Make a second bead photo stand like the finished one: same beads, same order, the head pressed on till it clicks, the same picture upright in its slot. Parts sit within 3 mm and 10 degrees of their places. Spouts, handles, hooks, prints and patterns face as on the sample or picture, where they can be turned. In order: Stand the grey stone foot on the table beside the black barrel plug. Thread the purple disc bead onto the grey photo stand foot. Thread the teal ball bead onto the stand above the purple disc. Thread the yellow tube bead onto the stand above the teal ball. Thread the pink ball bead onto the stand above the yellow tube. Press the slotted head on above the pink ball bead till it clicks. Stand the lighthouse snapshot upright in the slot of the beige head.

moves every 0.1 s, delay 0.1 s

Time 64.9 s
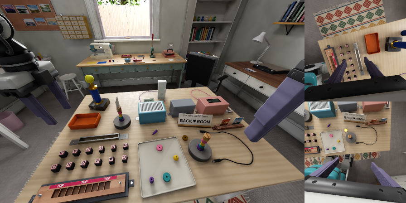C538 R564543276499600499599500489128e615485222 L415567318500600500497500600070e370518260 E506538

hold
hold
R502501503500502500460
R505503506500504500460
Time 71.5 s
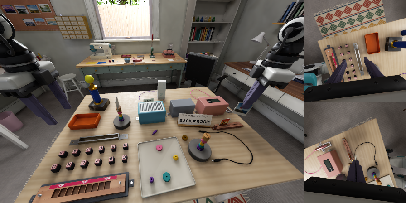C538 R596571330501600500454500411001e611497257 L416568318500600500497500600070e370518260 E506538

R477499487500518501500e501495494
R477500486500519500500e502498495
R477500487500519500500e500497496
R476500487500518501500e499496496
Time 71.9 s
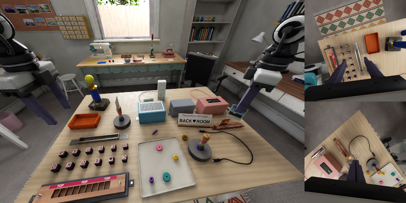C538 R586570324501600500431501427001e612495254 L416567318500600500497500600070e370518260 E506538

R476500486500518501500e501499498
R477500487500518501500e500498498
R477500487500519501500e500499500
R476499487500519500500e500500501
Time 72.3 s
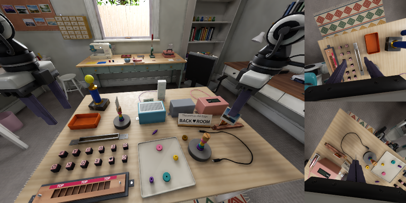C538 R575570318500600500414500449001e612494253 L416567318500600500497500600070e370518260 E506538

R477500486499518500500e498498501
R477500486500518501500e498500502
R476500487500518501500e497499502
R475502486500517500500e495498503
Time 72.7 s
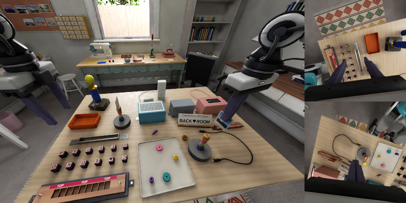C538 R565571312500600500403500474001e611494254 L416568318500600500497500600070e370518260 E506538

R475502486500515500500e496500505
R480503488500510501500e498501505
R486504492e498500503
R493503496
